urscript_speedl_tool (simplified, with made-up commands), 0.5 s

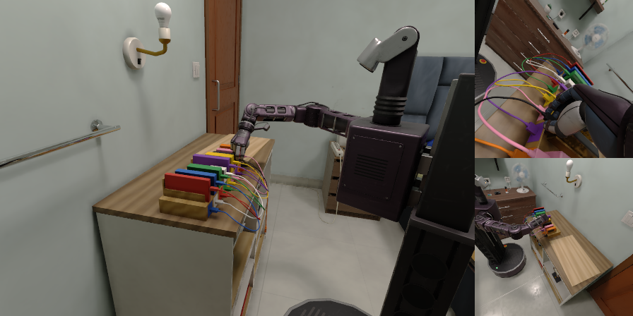R 22 345 928, -12 99 -2, -32 -6 -94, 8, tips 13 28 105, 21 48 106, 6 49 105, -9 36 47, -18 36 43. Base. Camera 1214, 1 34 94, 100 -3 0

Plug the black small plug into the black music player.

speedl(in_tool([-0.001, 0.003, -0.003, 0.00, 0.00, 0.00]), a=5)
rq_move(255)
set_thumb([0.000, 0.000, 0.000])
set_index([0.000, 0.000, 0.000])
set_middle([0.000, 0.000, 0.000])
set_ring([0.000, 0.000, 0.000])
set_little([0.000, 0.000, 0.000])
set_base([0.000, 0.000, 0.000])
